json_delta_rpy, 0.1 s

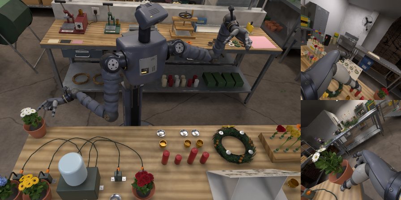R -37 -654 115, 63 -72 -31, -75 -66 2, 71, tips 15 -12 123, 15 105 123, 6 43 74, -10 40 66, -21 39 59. L 387 381 605, 48 -78 -40, -88 -44 -20, 96, tips 15 12 123, 21 -106 124, 4 -106 125, -13 -107 122, -28 -104 102. Base. Camera 993 -514 1114, -60 38 -71, 48 88 7

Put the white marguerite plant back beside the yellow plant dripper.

{"right": {"position": {"x": -0.4, "y": -1.4, "z": -0.3}, "rotation": {"roll": -0.1, "pitch": -0.1, "yaw": -0.1}}}
